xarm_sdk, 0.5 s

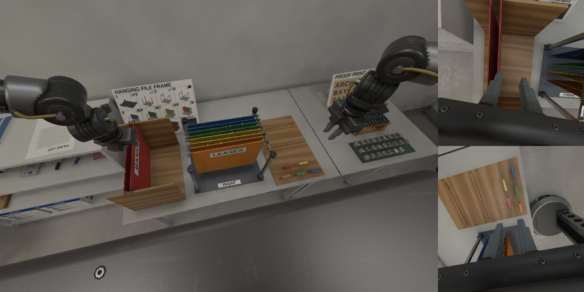R 385 -492 344, 0 0 -100, -100 1 0, 24. L 506 238 322, 31 -4 -95, -15 -99 -1, 31. Base. Head -12 59. Camera 116 -14 858, 50 -11 -86, -21 -98 0
right.set_servo_cartesian([384.7, -492.4, 344.4, -179.9, -0.1, -90.5])
right.set_gripper_position(186)
left.set_servo_cartesian([506.4, 237.7, 322.0, -179.7, -18.1, -8.4])
left.set_gripper_position(236)
base.move(0.0, 0.0, 0.0)
head.move(-12.0, 59.1)

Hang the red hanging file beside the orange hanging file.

right.set_servo_cartesian([384.7, -492.6, 344.1, -179.9, -0.1, -90.5])
left.set_servo_cartesian([510.2, 277.6, 282.1, -180.1, -20.1, 0.2])
